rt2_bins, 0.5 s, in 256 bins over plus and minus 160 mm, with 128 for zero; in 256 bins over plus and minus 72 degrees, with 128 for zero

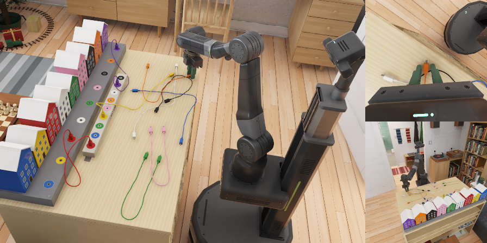R 393 -372 881, 0 0 -100, -62 78 0, 24. Base. Camera 299 1066 1962, 6 -71 -70, -99 -15 7

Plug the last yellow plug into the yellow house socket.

0 131 130 153 125 132 142 200 128 128 128
